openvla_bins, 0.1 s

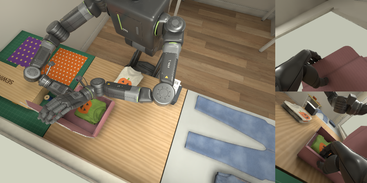R -404 20 775, 20 48 85, 90 26 -35, 6, tips 16 39 123, 21 60 125, 4 60 125, -12 59 122, -28 58 109. L -329 98 473, -61 78 -12, 12 24 96, 53, tips 14 -14 125, 21 -84 126, 4 -80 125, -12 -79 121, -28 -83 109. Base. Camera 779, -1 -37 -93

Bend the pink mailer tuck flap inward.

128 128 128 128 128 128 0 128 128 128 128 128 128 128 128 128 128 128 128 128 128 128 129 126 130 128 128 128 147 128 131 128 128 126 128 128 127 128 128 126 128 128 127 128 128 128 128
